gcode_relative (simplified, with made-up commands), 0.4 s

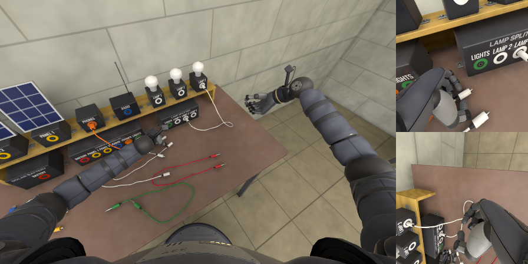R 652 -208 187, 21 94 -25, 27 -31 -91, 7, tips 17 31 106, 18 63 108, 7 44 74, -10 40 66, -21 39 60. L 574 183 -4, 24 -35 -90, -83 -55 0, 11, tips 17 -28 106, 18 -65 108, 6 -44 74, -10 -40 66, -21 -39 60. Base. Head 0 53. Camera 124 0 655, 61 0 -80, 0 -100 0

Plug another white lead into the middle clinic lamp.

T1 G91 G1 X0.0 Y0.0 Z0.0 A0.0 B0.0 C0.0 S7.4
T2 G91 G1 X0.0 Y0.0 Z0.0 A0.0 B0.0 C0.0 S3.4
T2 M100 (thumb) 0.0 -5.9 -0.2
T2 M100 (index) 0.5 4.4 0.4
